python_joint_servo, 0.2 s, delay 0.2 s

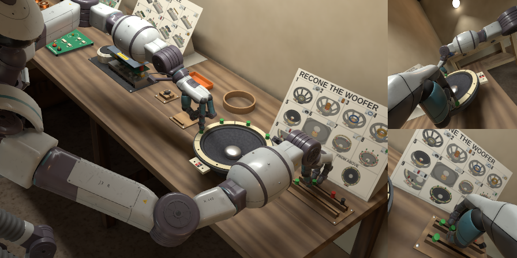R joints 92 33 -55 63 61 -56 1, 994 -243 45, 6 2 -100, 93 35 6, 17, tips 21 39 153, 33 77 154, 9 77 154. L joints 113 52 -94 115 76 -28 17, 693 21 139, 11 -33 -94, -57 75 -33, 0, tips 29 -54 100, 26 -60 154, 8 -55 93. Torso joints 426. Base. Camera 215 -1285 1172, 26 75 -60, 95 -30 3
right.servo_j([1.613, 0.569, -0.968, 1.096, 1.062, -0.978, 0.025])
right.gripper.move(0.017)
right.move_thumb(0.021, 0.039, 0.153)
right.move_index(0.033, 0.077, 0.154)
right.move_middle(0.009, 0.077, 0.154)
left.servo_j([1.970, 0.916, -1.638, 2.015, 1.318, -0.484, 0.290])
left.gripper.move(0.000)
left.move_thumb(0.029, -0.054, 0.100)
left.move_index(0.026, -0.060, 0.154)
left.move_middle(0.008, -0.055, 0.093)
torso.move(0.426)
base.move(0.000, 0.000, 0.000)

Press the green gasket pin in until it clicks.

right.servo_j([1.613, 0.571, -0.967, 1.100, 1.061, -0.979, 0.027])
right.gripper.move(0.010)
right.move_thumb(0.021, 0.043, 0.153)
right.move_index(0.033, 0.074, 0.154)
right.move_middle(0.009, 0.073, 0.154)
left.servo_j([1.997, 0.925, -1.618, 2.032, 1.355, -0.523, 0.285])
left.move_thumb(0.030, -0.055, 0.100)
left.move_index(0.026, -0.059, 0.154)
left.move_middle(0.008, -0.054, 0.093)
